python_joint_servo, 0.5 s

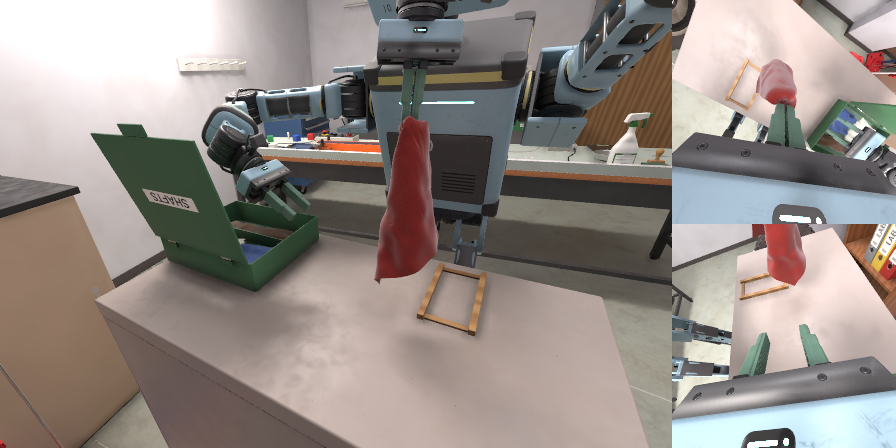R joints 114 67 -99 108 138 -51 -72, 468 -199 169, 1 82 -58, 100 -1 0, 43. L joints 150 18 -96 96 112 -89 97, 465 30 359, 21 0 -98, 33 -94 7, 2. Torso joints 419. Base. Camera 943 169 420, -78 -45 -44, -48 88 -5
right.servo_j([1.982, 1.165, -1.721, 1.876, 2.412, -0.887, -1.253])
right.gripper.move(0.043)
left.servo_j([2.624, 0.306, -1.673, 1.673, 1.954, -1.555, 1.692])
left.gripper.move(0.002)
torso.move(0.419)
base.move(0.000, 0.000, 0.000)

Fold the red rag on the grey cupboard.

right.servo_j([1.985, 1.166, -1.720, 1.878, 2.412, -0.887, -1.250])
left.servo_j([2.623, 0.250, -1.694, 1.633, 1.955, -1.529, 1.699])
left.gripper.move(0.000)
torso.move(0.418)
